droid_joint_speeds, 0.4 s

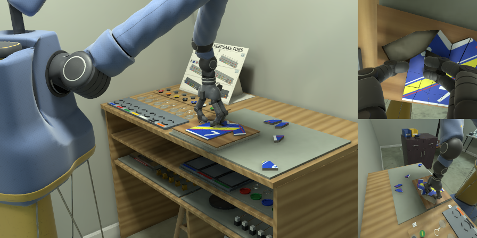R joints -33 134 9 123 -45 14 -104, 595 -471 897, -1 0 -100, -35 -94 0, 29, tips 0 -28 159, 15 23 160, -15 23 160. Torso joints 629. Base. Camera -1140 -1144 1579, 85 40 -33, 41 -91 -7

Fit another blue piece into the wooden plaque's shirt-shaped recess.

[0.15, -0.06, -0.12, -0.04, -0.05, 0.08, -0.16, 0.70, 0.000, -0.012, -0.002, 0.000, 0.022, 0.000, 0.000, 0.022, 0.000, 0.000, 0.000, 0.000, 0.000]
